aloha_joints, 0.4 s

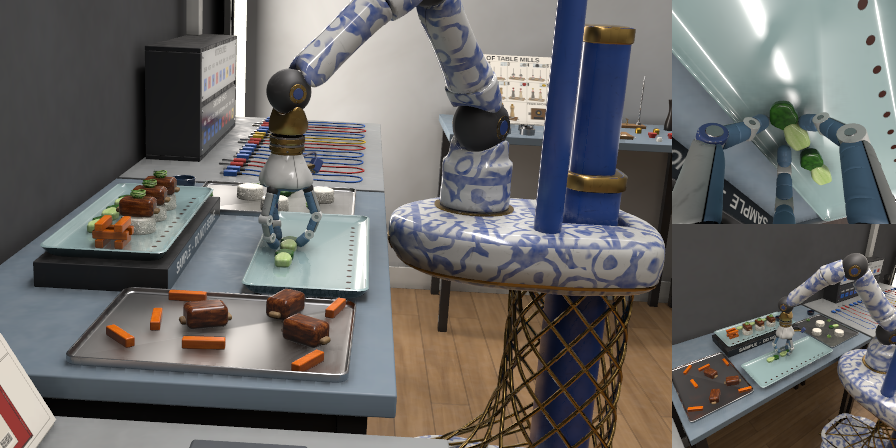R joints -50 31 -14 103 10 47 -89, 418 292 28, 0 0 -100, -49 87 0, 40, tips 0 -28 147, 24 14 146, -24 14 146. Torso joints 500. Base. Camera 290 1780 450, 3 -97 -26, -100 -4 5
[-0.878, 0.535, -0.252, 1.799, 0.178, 0.825, -1.548, 0.28, 0.000, -0.028, 0.147, 0.024, 0.014, 0.146, -0.024, 0.014, 0.146, 0.500, 0.000, 0.000, 0.000]

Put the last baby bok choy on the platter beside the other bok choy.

[-0.878, 0.449, -0.289, 1.795, 0.168, 0.921, -1.447, 0.29, 0.000, -0.028, 0.146, 0.024, 0.014, 0.146, -0.025, 0.014, 0.146, 0.499, 0.000, 0.000, 0.000]
